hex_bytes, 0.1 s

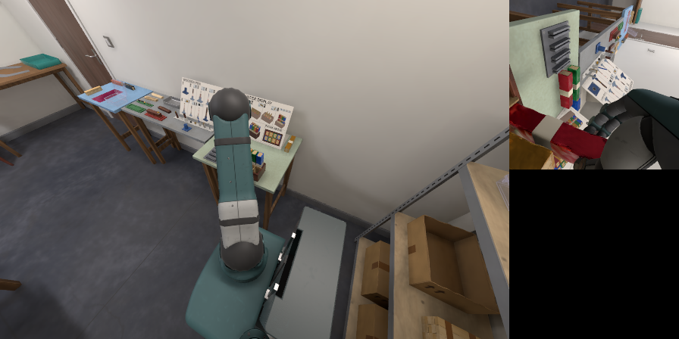R -70 657 737, 50 53 69, -82 2 58, 26, tips 15 28 124, 24 67 125, 6 69 125. Base. Head -64 50. Camera 855, 0 77 64, 100 0 0

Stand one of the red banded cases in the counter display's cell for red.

80C7FF808800800800E288037E88198008008007FE81980A800800800800800
